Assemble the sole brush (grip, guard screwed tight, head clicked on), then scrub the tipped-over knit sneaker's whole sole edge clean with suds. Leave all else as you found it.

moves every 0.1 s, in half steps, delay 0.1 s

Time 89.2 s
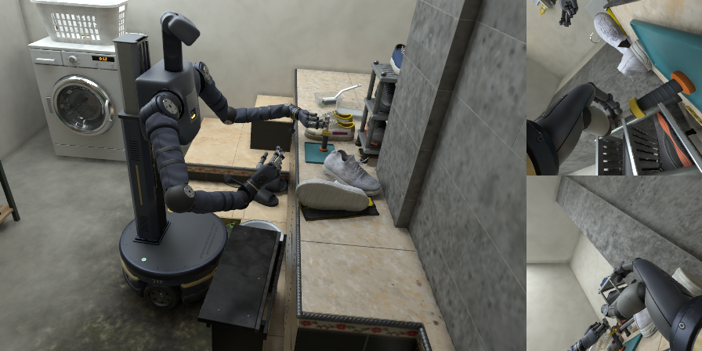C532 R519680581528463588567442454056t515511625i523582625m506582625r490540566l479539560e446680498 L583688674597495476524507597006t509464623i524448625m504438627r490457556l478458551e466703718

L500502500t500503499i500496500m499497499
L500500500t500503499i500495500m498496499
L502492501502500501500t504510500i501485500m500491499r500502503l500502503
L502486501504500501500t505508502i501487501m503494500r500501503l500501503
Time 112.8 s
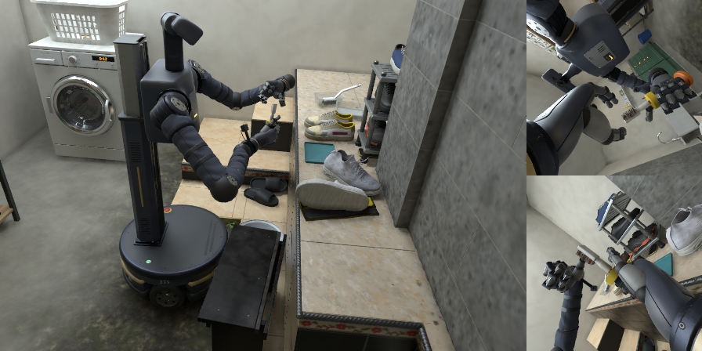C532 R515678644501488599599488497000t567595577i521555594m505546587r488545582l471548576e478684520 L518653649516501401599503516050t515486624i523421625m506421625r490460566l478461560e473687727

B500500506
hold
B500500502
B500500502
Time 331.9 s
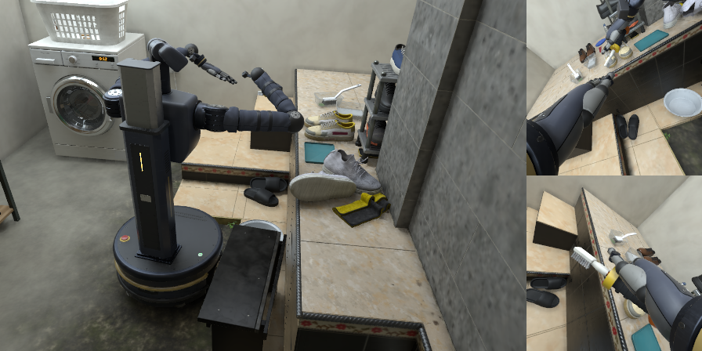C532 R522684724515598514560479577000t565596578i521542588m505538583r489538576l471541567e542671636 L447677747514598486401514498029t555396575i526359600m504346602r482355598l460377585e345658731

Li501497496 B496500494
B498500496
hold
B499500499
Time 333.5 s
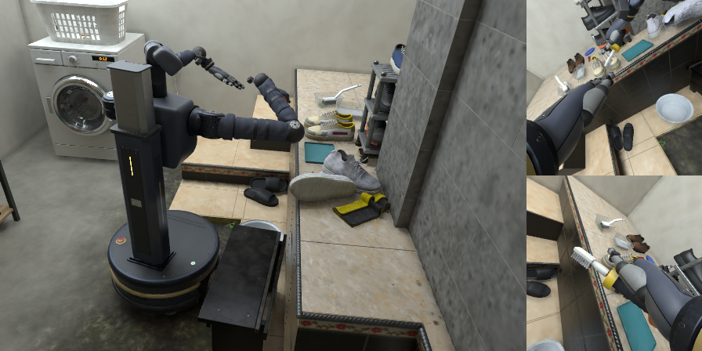C532 R529684701517598513568479570000t565596578i521542588m505538583r489538576l471541567e540671610 L458677731512598485401514509028t555396575i526359601m504346602r482355598l460377585e354658726

B492500487
B493500489
B494500491
B495500493
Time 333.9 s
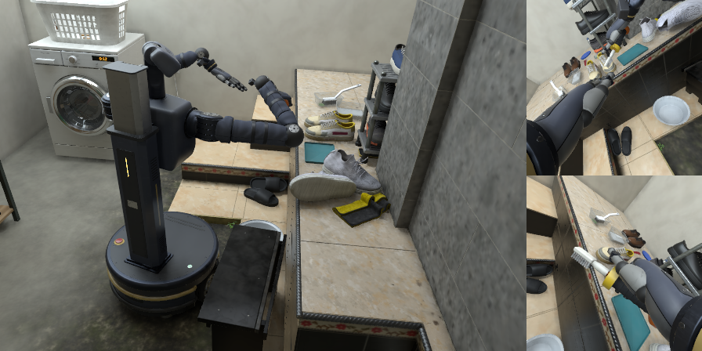C532 R531684692517598512571479568000t565596578i521542588m505538583r489538576l471541567e538671601 L461677725512598485402514513028t555396575i526359601m504346602r482355598l460377585e358658725

B497500496
Li500501500
Li500497496 B499500499
B498500498
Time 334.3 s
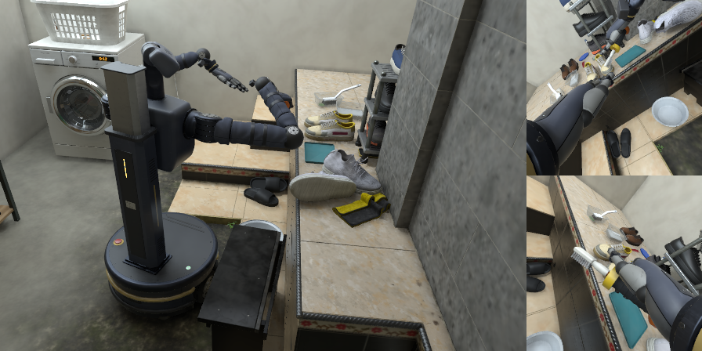C532 R532684689517598512572479567000t565596578i521542588m505538583r489538576l471541567e538671598 L462677723511598484402514514028t555396575i526360601m504346602r482355598l460377585e359658724

B497500496
B495500493
B494500490
B493500489
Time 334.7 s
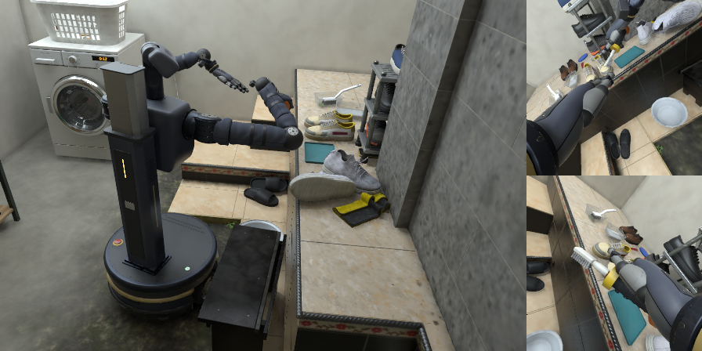C532 R533684686517598511572479566000t565596578i521542588m505538583r489538576l471541567e537671595 L463677721511598484402514515028t555396575i526359601m504346602r482355598l460377585e360658723

Li500501500 B491500488
Li501497496 B490500486
B490500485
B490500485
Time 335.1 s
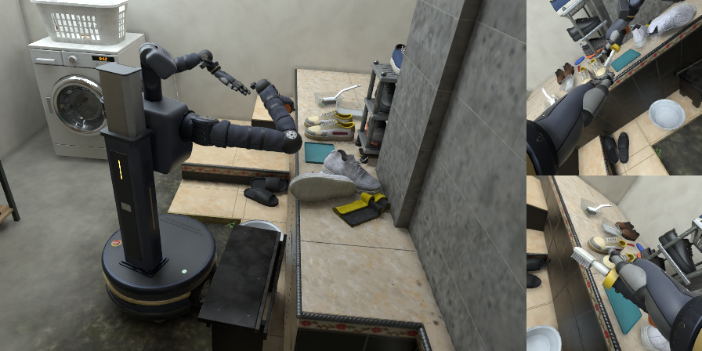C532 R534684678518598511575479563000t565596578i521542588m505538583r489538576l471541567e535671587 L466677715511598484403514519027t555396575i526361603m504346602r482355598l460377585e363658721

B490500485
B490500485
Li500501500 B491500486
Li500497496 B491500487
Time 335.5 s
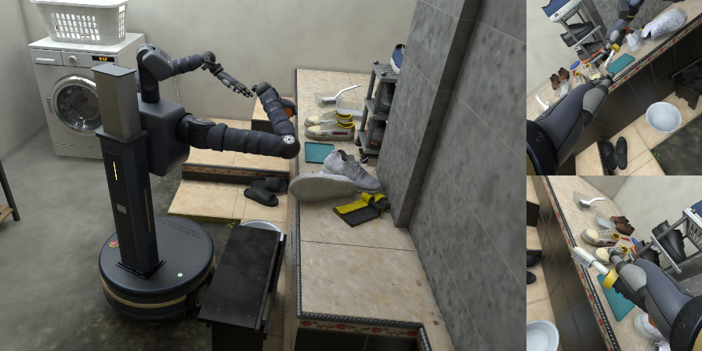C532 R535684667518598510578479560000t565596578i521542588m505538583r489538576l471541567e533671576 L469677707510598483404514523028t555396575i527359600m504346602r482355598l460377585e366658718

B492500488
B493500490
B495500492
Li500501500 B496500495
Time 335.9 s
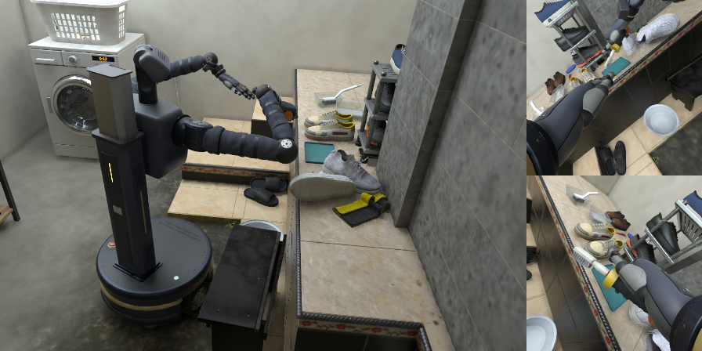C532 R536684659519598509580479557000t565596578i521542588m505538583r489538576l471541567e530671568 L472677701509598483405514527028t555396575i526359600m504346602r482355598l460377585e369658716

Li500497496 B498500497
hold
B499500499
B497500497
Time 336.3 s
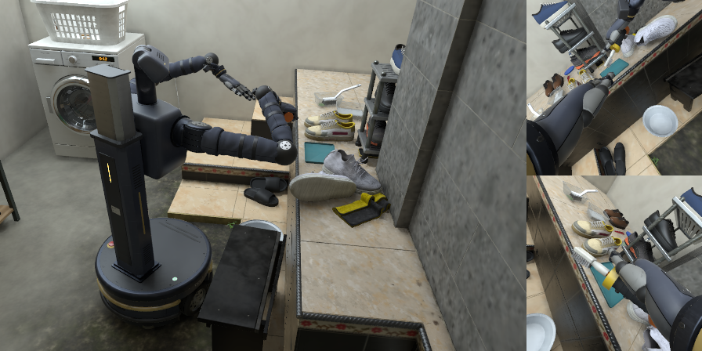C532 R537684656519598509580479556000t565596578i521542588m505538583r489538576l471541567e529671565 L472677700509598483405514528028t555396575i526360601m504346602r482355598l460377585e370658715

Li500501500 B496500494
Li501498497 B494500492
Li501497496 B493500490
B492500488
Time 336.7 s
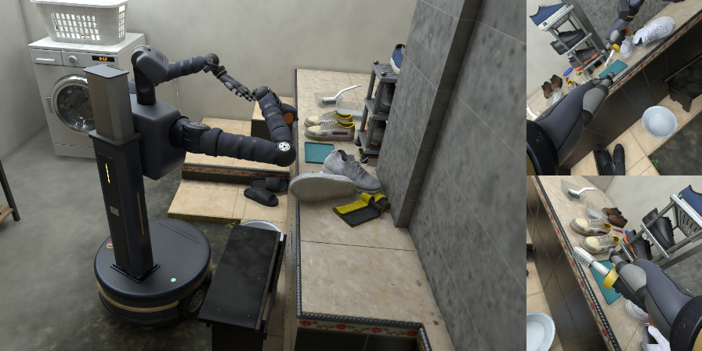C532 R537684653519598509581479555000t565596578i521542588m505538583r489538576l471541567e528671562 L473677697509598483405514529027t555396575i526361602m504346602r482355598l460377585e371658714

B491500486
B490500485
Li500497496 B490500485
B490500485
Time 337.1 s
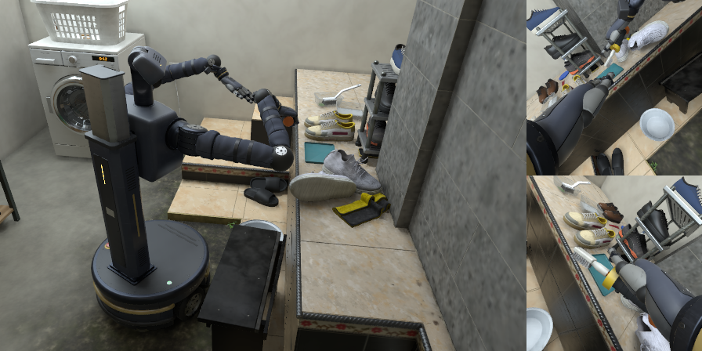C532 R537684643519598508583479551000t565596578i521542588m505538583r489538576l471541567e525671553 L475677690508598482407514533028t555396575i527360601m504346602r482355598l460377585e374658712

B490500485
B490500485
B491500487
B492500488
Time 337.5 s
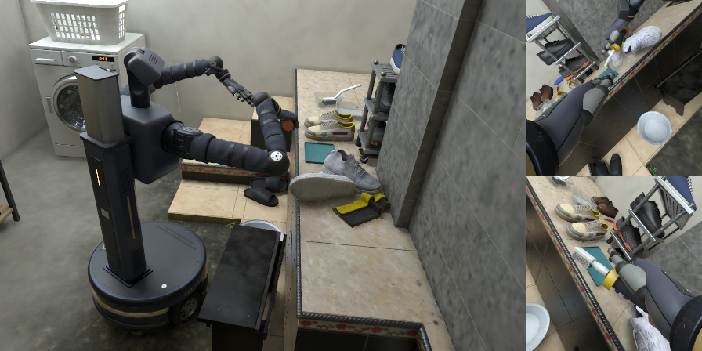C532 R537684633520598507586479548000t565596578i521542588m505538583r489538576l471541567e520671543 L477677683507598482408514537028t555396575i526360601m504346602r482355598l460377585e377658708

B493500490
B494500492
B496500494
B497500496
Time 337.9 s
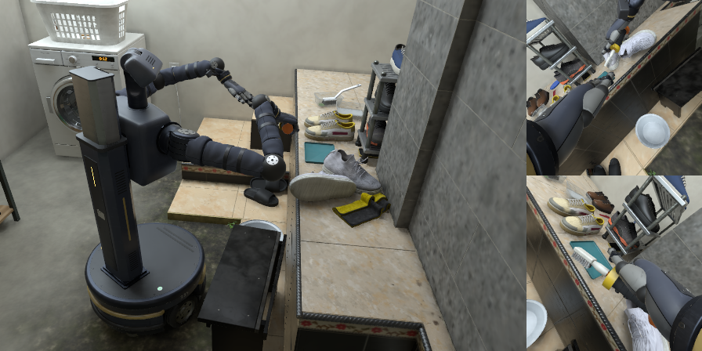C532 R536684626520598507587479545000t565596578i521542588m505538583r489538576l471541567e517671537 L478677677507598482409514540028t555396575i526359601m504346602r482355598l460377585e379658706

hold
B499500499
B498500497
B497500495
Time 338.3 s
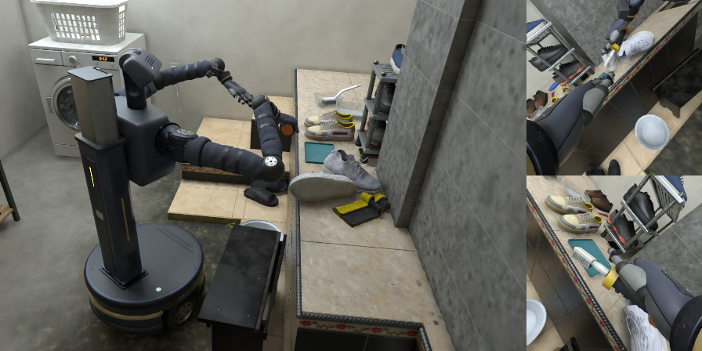C532 R536684623520598506587479544000t565596578i521542588m505538583r489538576l471541567e516671535 L479677676507598482410514541028t555396575i526359601m504346602r482355598l460377585e380658706

B495500493
B493500490
Li500501500 B492500488
Li500497496 B492500487
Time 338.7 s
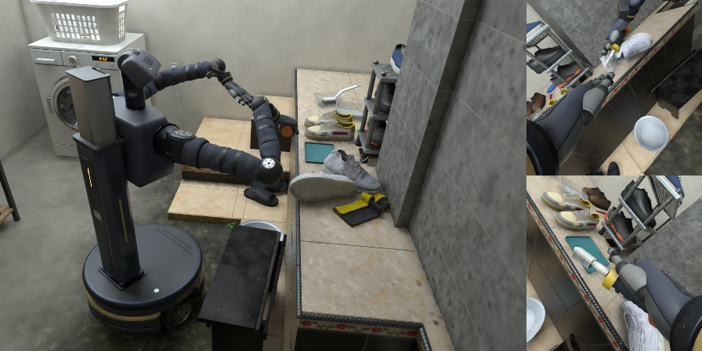C532 R536684619520598506588479542000t565596578i521542588m505538583r489538576l471541567e514671531 L479677672506598482411514543028t555396575i526359601m504346602r482355598l460377585e381658704

B491500486
B490500485
B490500485
B490500485
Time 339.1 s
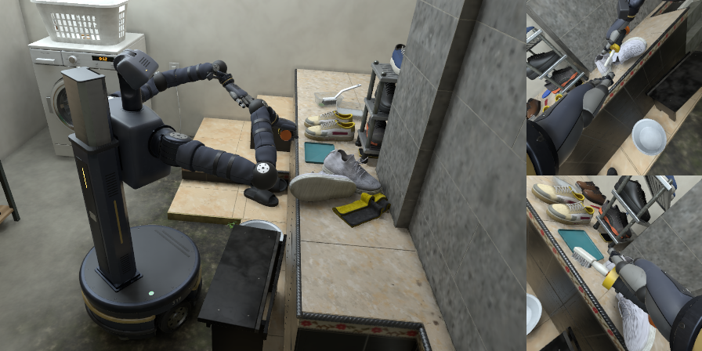C532 R535684609520598505590479539000t565596578i521542588m505538583r489538576l471541567e509671522 L481677665505598481413514546028t555396575i526359601m504346602r482355598l460377585e384658701

B490500485
Li500501500 B490500486
Li501497496 B491500487
B493500489
